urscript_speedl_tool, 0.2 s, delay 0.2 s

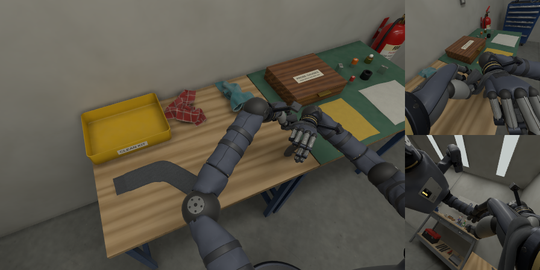R 301 641 372, -47 40 -79, -22 -92 -34, 10, tips 15 35 124, 23 59 125, 6 59 125, -10 40 66, -22 39 60. L 287 645 507, 49 86 -14, -34 3 -94, 0, tips 24 -55 118, 23 -94 127, 5 -41 122, -10 -43 56, -22 -42 51. Base. Camera 875, -1 81 59, 100 1 0

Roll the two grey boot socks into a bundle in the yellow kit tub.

speedl(in_tool([0.064, 0.003, 0.052, 0.00, 0.00, 0.00]), a=5) # right
rq_move(229) # right
set_thumb([0.000, 0.000, 0.000]) # right
set_index([0.000, 0.000, 0.000]) # right
set_middle([0.000, 0.000, 0.000]) # right
set_ring([0.000, 0.000, 0.000]) # right
set_little([0.000, 0.000, 0.000]) # right
speedl(in_tool([0.039, 0.058, 0.042, 0.00, 0.00, 0.00]), a=5) # left
rq_move(255) # left
set_thumb([0.000, 0.000, 0.000]) # left
set_index([0.000, 0.000, 0.000]) # left
set_middle([0.000, 0.000, 0.000]) # left
set_ring([0.000, 0.000, 0.000]) # left
set_little([0.000, 0.000, 0.000]) # left
set_base([0.000, 0.000, 0.00])
